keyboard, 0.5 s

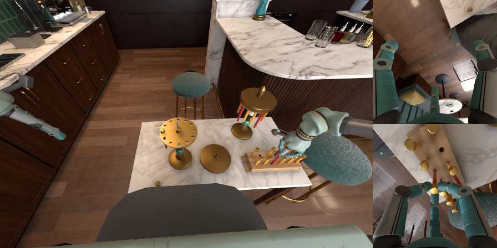R 461 596 320, 0 100 0, 85 0 53, 13, tips 0 -15 146, 12 7 146, -13 7 146. L -417 299 208, 0 100 0, 100 0 6, 142, tips 0 82 147, 71 -41 147, -71 -41 147. Base. Camera 760, 0 76 65, 100 0 0

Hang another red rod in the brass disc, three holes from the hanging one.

R> a1 r51 x13 index 0 1 1
